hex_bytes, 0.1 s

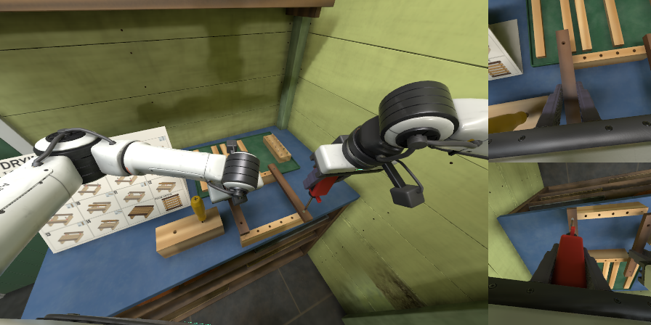R 192 342 266, -4 94 34, -99 0 -12, 42. L -43 452 302, -15 90 42, 94 -1 35, 27. Base. Head 5 45. Camera 1357, 0 71 71, 100 0 0

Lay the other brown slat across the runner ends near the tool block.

800800800800800800C04794808811800800800FFF800800800800800
